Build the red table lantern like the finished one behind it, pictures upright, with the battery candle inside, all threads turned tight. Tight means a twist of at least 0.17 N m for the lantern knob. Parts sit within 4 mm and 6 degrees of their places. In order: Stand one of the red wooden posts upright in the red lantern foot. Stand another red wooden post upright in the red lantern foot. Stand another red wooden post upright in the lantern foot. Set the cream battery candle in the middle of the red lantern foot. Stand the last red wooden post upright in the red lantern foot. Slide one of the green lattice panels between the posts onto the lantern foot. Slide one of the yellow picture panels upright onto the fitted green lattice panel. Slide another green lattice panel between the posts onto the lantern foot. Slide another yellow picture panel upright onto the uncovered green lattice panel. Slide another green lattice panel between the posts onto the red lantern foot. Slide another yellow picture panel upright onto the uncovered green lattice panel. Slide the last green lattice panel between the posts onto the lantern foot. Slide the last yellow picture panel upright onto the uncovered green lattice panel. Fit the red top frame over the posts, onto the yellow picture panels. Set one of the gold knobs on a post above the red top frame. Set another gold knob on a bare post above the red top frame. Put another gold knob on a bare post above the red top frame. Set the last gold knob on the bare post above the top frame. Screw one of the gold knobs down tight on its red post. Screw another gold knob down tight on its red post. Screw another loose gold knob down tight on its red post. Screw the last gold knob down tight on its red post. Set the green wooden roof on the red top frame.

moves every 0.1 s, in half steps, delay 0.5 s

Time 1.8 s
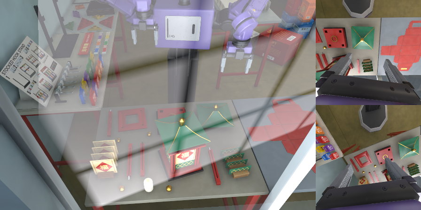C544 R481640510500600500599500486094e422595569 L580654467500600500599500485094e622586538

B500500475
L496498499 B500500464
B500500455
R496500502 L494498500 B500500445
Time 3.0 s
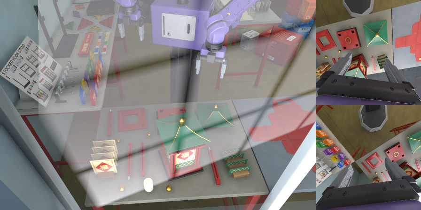C544 R462640524500600500593500464094e418595595 L548654460500600500593500463094e605586520

B500500414
B500500418
B500500422
B500500428
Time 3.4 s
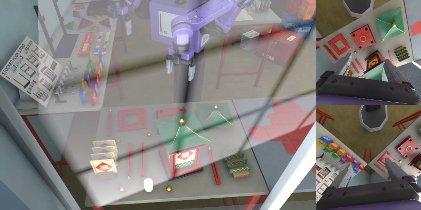C544 R446640543500600500582500443094e420595623 L515654461500600500582500443094e585586506

B500500434
L503500500 B500500442
B500500451
B500500461
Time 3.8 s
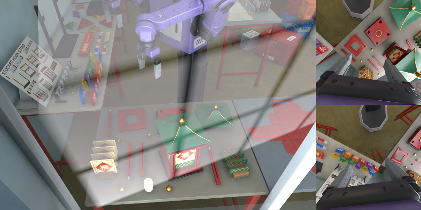C544 R435640566500600500567500425094e428595649 L482654470500600500566500425094e561586497

L503500497 B500500470
L503500497 B500500480
R500500497
L503500497 B508500498
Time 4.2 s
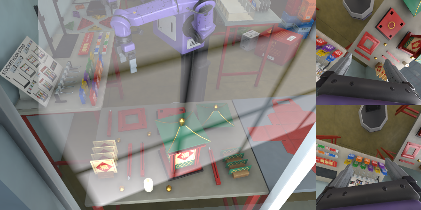C544 R431640586500600500551500414094e439595669 L459654482500600500551500414094e541586495

R501500496 B523500501
B540500501
B550500500
B552500500
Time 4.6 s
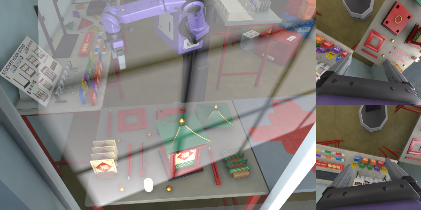C544 R430640596500600500543500410094e446595677 L449654490500600500543500410094e531586494

B546500500
B532500500
B514500501
B502500505
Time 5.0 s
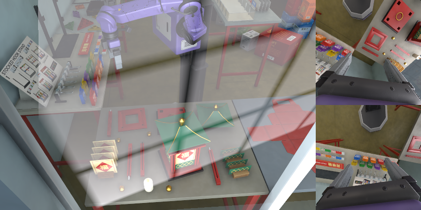C544 R425639593499600500543500410094e439595674 L443653487499600500542500409094e524586491

B498500513
B499500523
B500500533
R493502493 L496504493 B500500541
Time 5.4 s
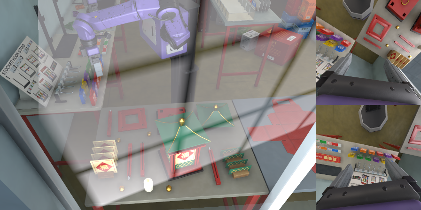C544 R404640583501600500543500410094e423595666 L423655477501600500542500409094e508586483

B500500549
B500500557
B500500564
L503500500 B500500570
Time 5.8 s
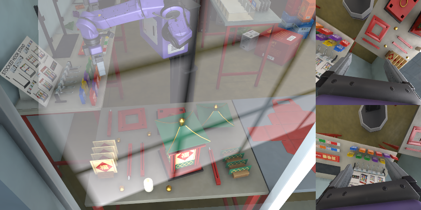C544 R407639582499600500546500411094e420595663 L429653476500600500545500411094e511586483

R498500496 L500502497 B500500575
B500500580
L503500500 B500500584
L504498501 B500500587
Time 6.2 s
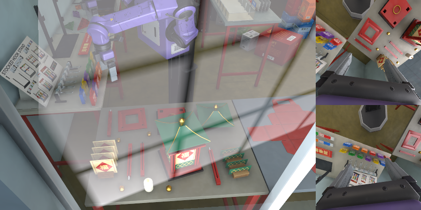C544 R408640567500600500557500418094e411595650 L443654465500600500557500418094e525586484

B500500589
R501500501 B500500590
B500500589
L500500500 B500500588
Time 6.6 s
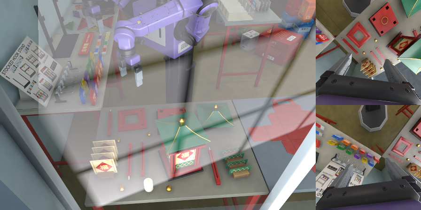C544 R414640546500600500573500431094e401595628 L470654454500600500572500431094e546586489

B500500585
B500500582
B500500577
B500500573
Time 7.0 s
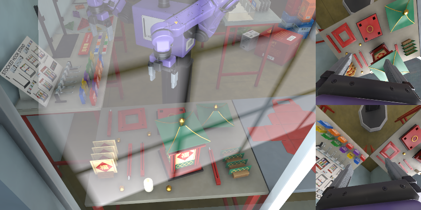C544 R429639523500600500587500451094e395594600 L505654448500600500587500451094e570586500

B500500567
B500500560
R499500501 L497500500 B500500551
B500500543
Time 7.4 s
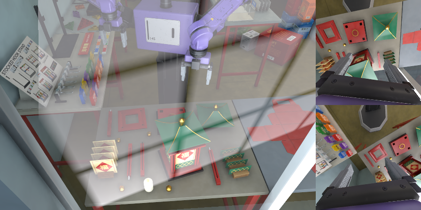C544 R447640505500600500596500473094e395594572 L539654451500600500596500473094e590586517

B500500535
R496500502 B500500527
L497498500 B500500517
L496498499 B500500508
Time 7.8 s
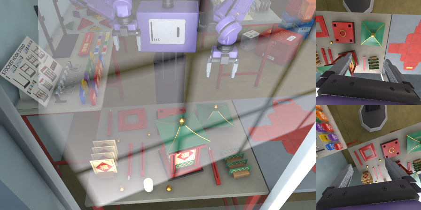C544 R464640495500600500600500492094e401594550 L565654459500600500600500492094e602586533

R497500500
hold
hold
hold
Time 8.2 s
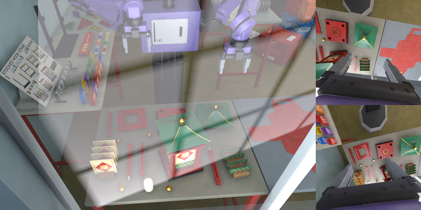C544 R474640490500600500600500503094e406595539 L578654465500600500600500502094e607586543

hold
R500506494497492500500
R500516486494482500500
R498536470492462500500
